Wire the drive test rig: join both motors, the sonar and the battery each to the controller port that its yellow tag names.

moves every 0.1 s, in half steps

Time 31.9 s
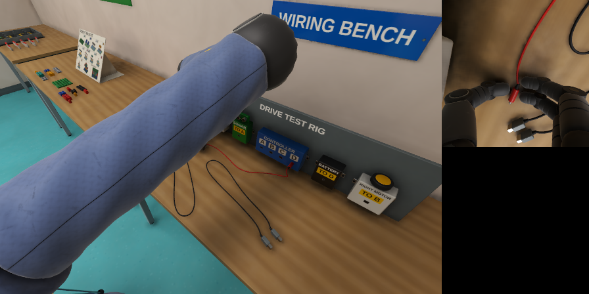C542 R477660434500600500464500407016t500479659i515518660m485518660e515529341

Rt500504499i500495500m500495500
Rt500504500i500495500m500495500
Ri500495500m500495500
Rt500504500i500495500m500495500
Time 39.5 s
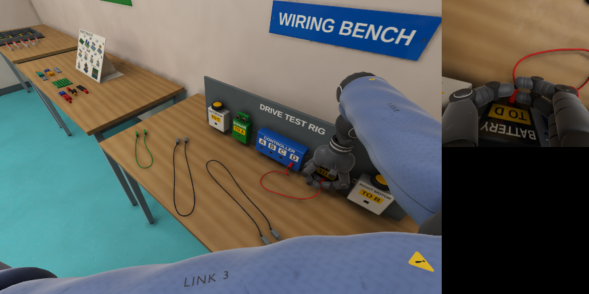C542 R585647363499600501412499548001t500486658i515508659m485510660e552541261

R494494498
hold
hold
Rt500517488i500487492m500485491
Rt500506494i500498496m500496495
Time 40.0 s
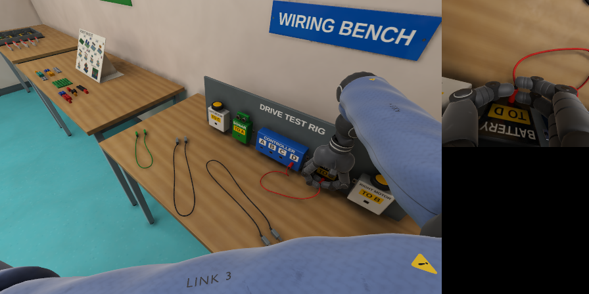C542 R585647363499600501413499548001t500486658i515508659m485510660e552541260

Rt500493500i500512500m500510499
Rt500488500i500515500m500515500
Rt500487501i500516501m500516501
Rt500492501i500508501m500508501
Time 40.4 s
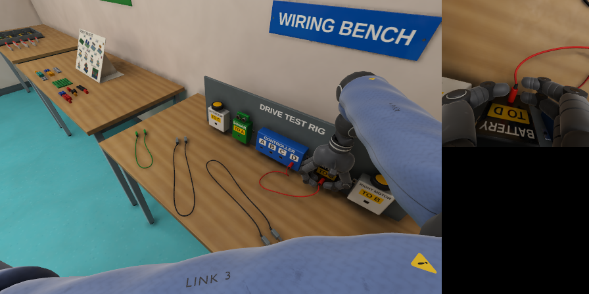C542 R585646363499600501412499548024t500476658i515522659m485523660e552541260

hold
Rt500500501
Rt500501500
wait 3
R496494499
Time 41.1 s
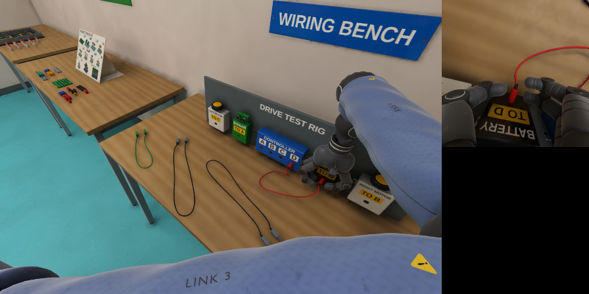C542 R585646363499600501412499548029t500474659i515525660m485526660e552541260

R496490499
R497482497
R495474494
R488464492
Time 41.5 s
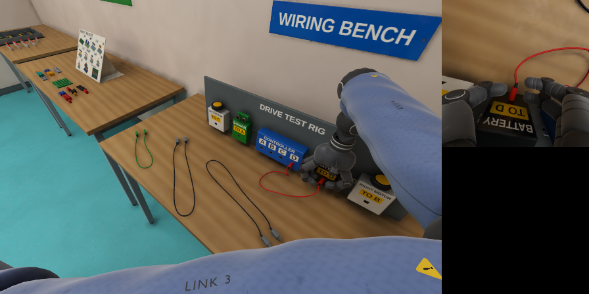C542 R585644362499600501412499548029t500474659i515525660m485526660e552540259

R477458491
R464456494e498486493
R449460496e497480497
R436462498e495476494
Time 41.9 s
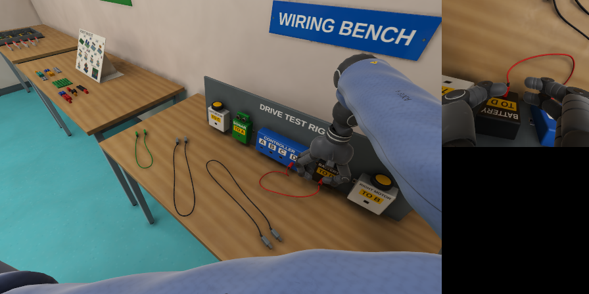C542 R577635361500600501412499548029t500474659i515525660m485526660e552537256

R427468500e495476496
R427472502e495478503
R433474502e495482503
R448480502e496486505
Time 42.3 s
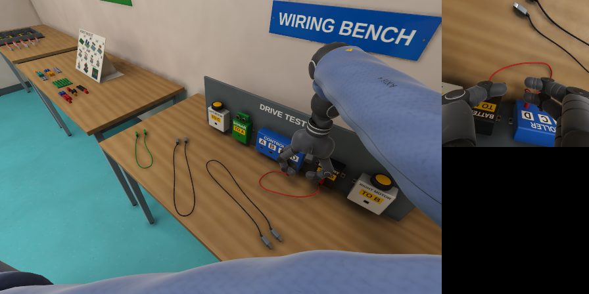C542 R564630361500600501412500548029t500474659i515525660m485526660e550532254

R464486502
R479490500499500502500
hold
R496496499
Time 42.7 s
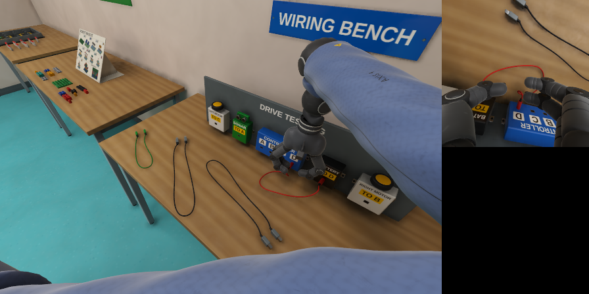C542 R558628362499600501413499548029t500474659i515525660m485526660e550530254

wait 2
R498496499
hold
Rt500493507i500508507m500507507
Rt500475517i500528518m500527518
Rt500450519i500550519m500550519
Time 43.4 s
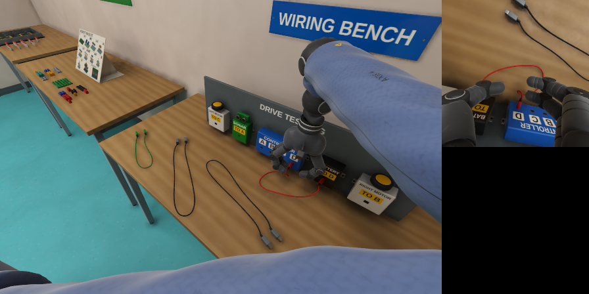C542 R558628362499600501413499548048t500465667i515535669m485535669e550530254

Rt500449511i500554509m500554509
Rt500465502
Rt500481497i500517497m500517497
hold
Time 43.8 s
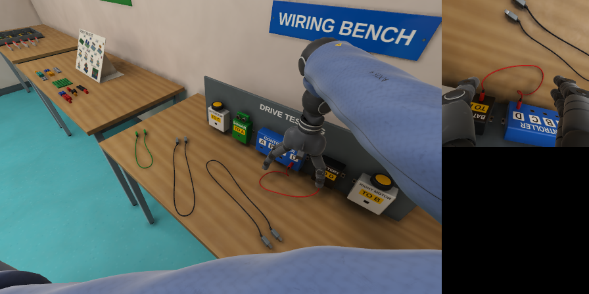C542 R558628362499600501413499548150t500415679i515587679m485587679e550530254

Rt500495498
Ri500501500m500501500
R496486499e499490504
R496470499e499476504
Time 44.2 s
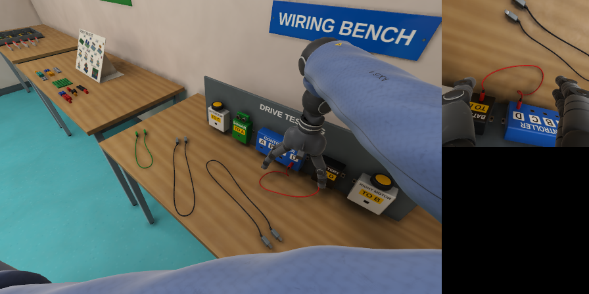C542 R558627362499600500413499548152t500408676i515590678m485590678e550529254

R496454499e501468504
R498448499e501462502
R498452499e501460504
R499462498e501462504
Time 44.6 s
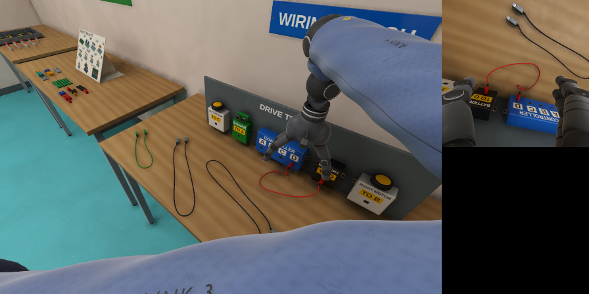C542 R558617362499600501413499548152t500408676i515590678m485590678e550521254

R497478497e501474504
hold
hold
hold
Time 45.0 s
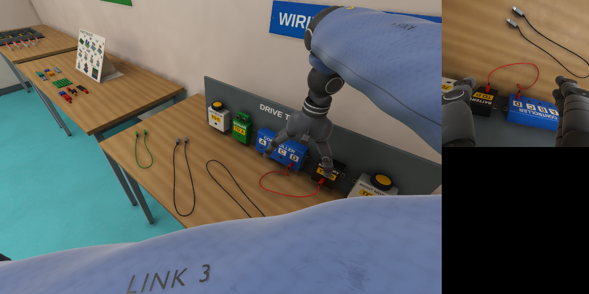C542 R557615362499600500413499548152t500408676i515590678m485590678e550517254

R498494499
hold
B500502499
B500507498
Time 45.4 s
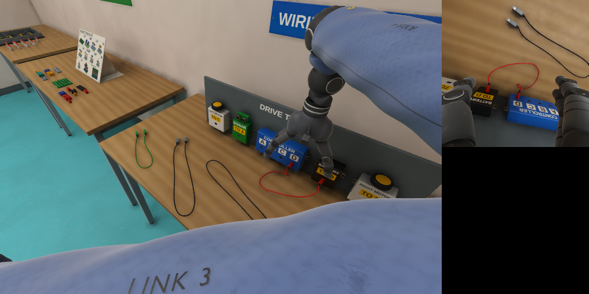C542 R557615362499600501413499549152t500408676i515590678m485590678e550517254

B501514496
B502521494
B502528492
B503535490
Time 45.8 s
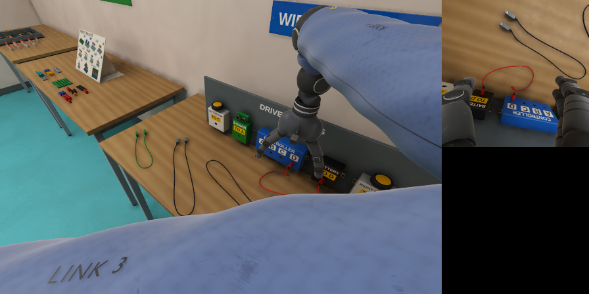C542 R550615362499600501414499550152t500408676i515590678m485590678e541517254

B503541489
B504547487
B504552485
B505556484
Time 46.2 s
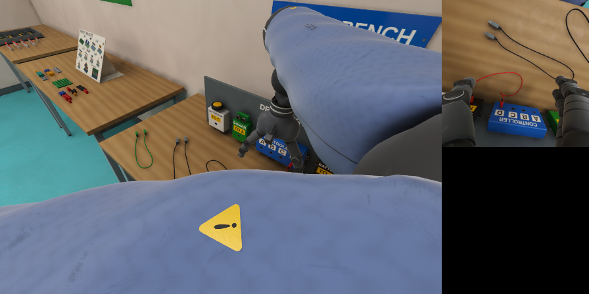C542 R535614362499600501416499554152t500408676i515590678m485590678e523517255

B505560483
B505564482
B506567482
B506569481
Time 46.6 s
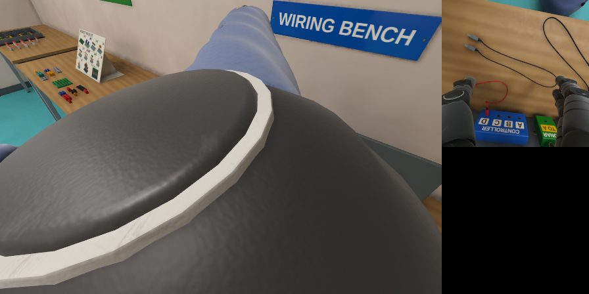C542 R514614364499600501419499559152t500408676i515590678m485590678e497517257

B506571480
B506571480
B506571480
B506570480
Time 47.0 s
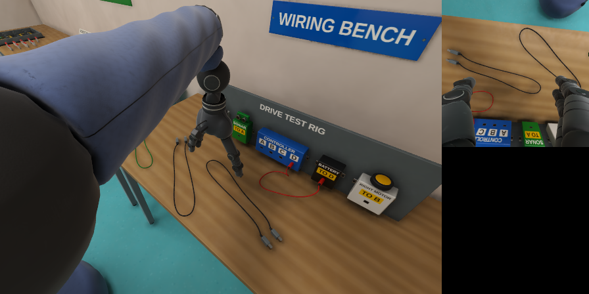C542 R492614366499600501423499563152t500408676i515590678m485590678e469517261

B506569480
B506567481
B505563482
B505560483
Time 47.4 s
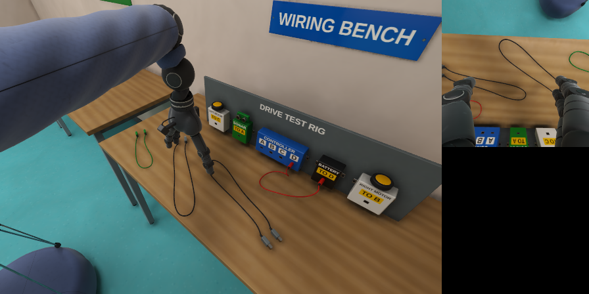C542 R472614370499600501427499568152t500408676i515590678m485590678e442517266

B505556485
B504550486
B504545487
B503540489
